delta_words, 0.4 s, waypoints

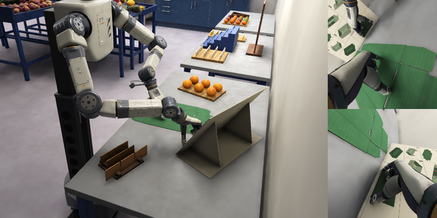R 164 740 1009, 29 92 -28, 70 0 71, 69, tips 18 -14 122, 16 96 126, 6 44 75, -10 40 66, -22 39 60. L -6 761 1271, 11 99 9, -53 -2 85, 71, tips 14 9 123, 15 -110 122, 6 -44 74, -10 -40 66, -22 -39 60. Base. Camera 1624, 2 50 87, 100 -4 0

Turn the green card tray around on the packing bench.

R right 14 down 4 near 14 ccw 3 close 4t492504501i496500500m500500500r500500500l500499501 L right 1 down 16 away 5 tipnear 1 tipright 1 close 4t506498500i501501500m500500500r499500500l501500500 B500500500
